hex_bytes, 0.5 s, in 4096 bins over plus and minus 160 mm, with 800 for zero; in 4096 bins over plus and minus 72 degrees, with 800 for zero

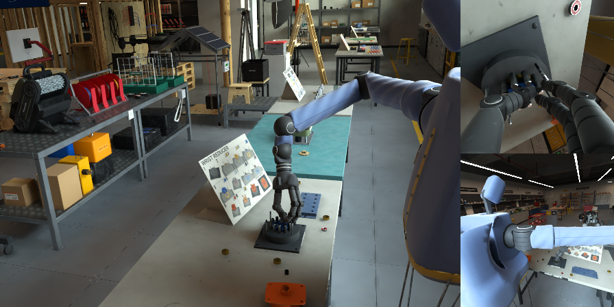R 185 786 1451, 2 84 -54, 74 -37 -55, 1, tips 0 -12 177, 15 15 180, -15 8 177. Base. Camera 871, -2 33 94, 100 5 0

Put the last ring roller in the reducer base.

80280680A800800800E5480079C7F98008257EE80085480C800800800
